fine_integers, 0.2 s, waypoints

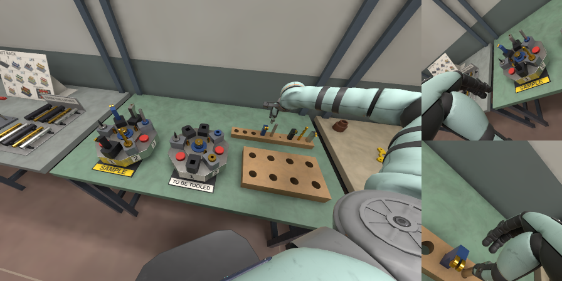R 510 -492 1008, 0 0 -100, 80 -60 0, 25, tips 12 21 105, 20 58 105, 6 58 105. L 270 329 1275, 0 0 -100, -100 0 0, 81, tips 13 10 103, 18 -89 104, 3 -90 105. Base. Head -19 44. Camera 103 -27 1433, 63 -23 -74, -33 -95 2
51027,-49206,100752,-28078,-13991,-27,2476,1246,2062,10451,2005,5797,10543,569,5801,10546,27010,32854,127527,22204,-22202,-31,8060,1273,1032,10331,1782,-8902,10426,342,-8951,10525,0,0,0,-3320,7679

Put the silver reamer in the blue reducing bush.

50652,-52669,99553,-28116,-13988,-52,2479,1259,2095,10452,2004,5753,10541,568,5757,10542,27003,32835,127531,22217,-22205,-48,8060,1270,1030,10332,1784,-8902,10427,342,-8951,10525,-5,-7,1,-3325,7675
